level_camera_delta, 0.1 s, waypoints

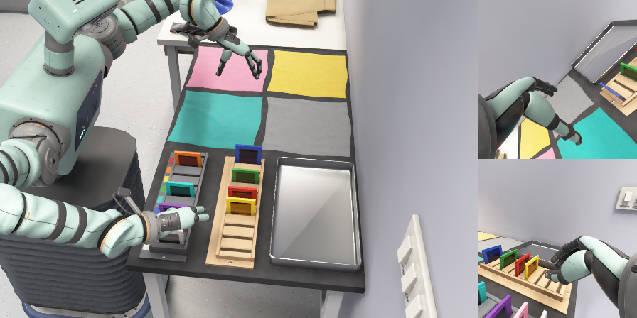R -95 834 692, 32 68 66, 94 -32 -12, 16, tips 12 25 105, 18 54 105, 3 54 105. L -5 740 1079, 0 100 0, -99 0 11, 81, tips 13 10 103, 18 -89 104, 3 -90 105. Base. Camera 973, 0 70 72, 100 0 0

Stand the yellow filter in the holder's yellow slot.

R526498513467482507499t500500500i501500500m500500500 L500500500500500500500 B501500500
